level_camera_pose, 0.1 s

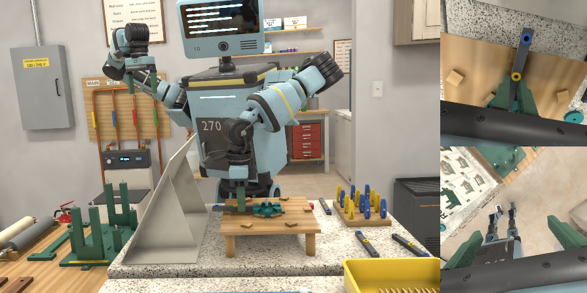R -292 19 1359, 0 100 0, -83 0 56, 110. L 38 344 940, 0 100 0, 11 0 99, 14. Base. Camera 1336, -1 18 98, 100 6 0
R427505590500600500417500556110 L509586485500600500511500599014 B500500500

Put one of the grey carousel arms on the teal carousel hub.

L509586485500600500511500599028
